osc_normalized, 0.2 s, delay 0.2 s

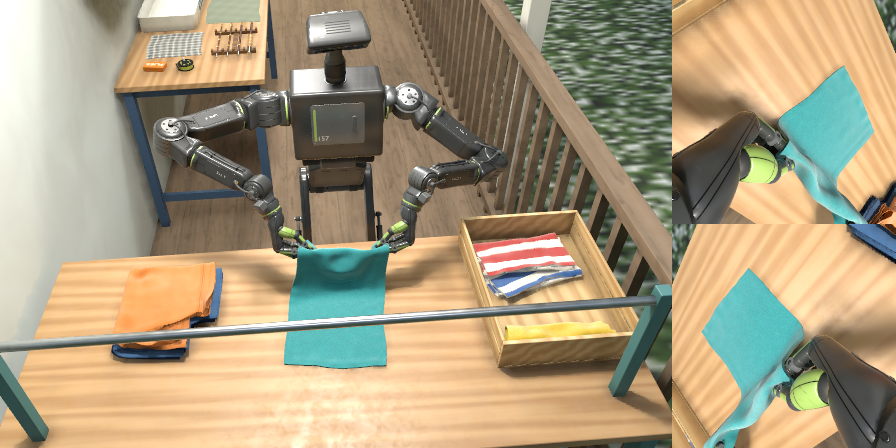R 461 -113 940, 22 89 -40, 40 -46 -79, 0, tips 14 39 124, 22 49 125, 5 49 126, -13 47 122, -28 49 110. L 461 94 936, 21 -89 -40, -40 -46 80, 0, tips 15 -41 125, 22 -52 126, 5 -50 127, -13 -47 122, -28 -49 109. Base. Camera 1691 -70 2119, -75 2 -66, 6 100 -3

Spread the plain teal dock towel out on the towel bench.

[-0.101, 0.005, -0.089, -0.004, 0.056, -0.002, 1.00, 0.000, 0.000, 0.000, 0.000, 0.000, 0.000, 0.000, 0.000, 0.000, 0.000, 0.000, 0.000, 0.000, 0.000, 0.000, -0.105, 0.001, -0.083, 0.004, 0.048, 0.001, 1.00, 0.000, 0.000, 0.000, 0.000, 0.000, 0.000, 0.000, 0.000, 0.000, 0.000, 0.000, 0.000, 0.000, 0.000, 0.000, 0.000, 0.000, 0.000]
